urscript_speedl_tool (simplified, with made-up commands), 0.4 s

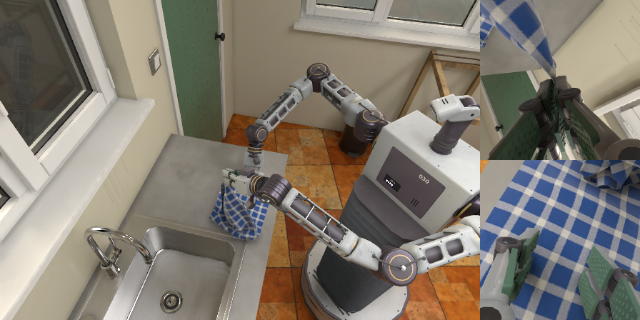R 57 1149 872, -10 81 -58, -98 1 18, 56. L -33 887 705, -63 49 60, -76 -24 -60, 2. Camera 2090, 1 75 66, 100 -1 0

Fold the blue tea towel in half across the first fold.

right: speedl(in_tool([-0.009, 0.000, 0.007, 0.00, 0.00, 0.00]), a=5)
right: rq_move(127)
left: speedl(in_tool([0.000, 0.000, 0.000, 0.00, 0.00, 0.00]), a=5)
left: rq_move(255)
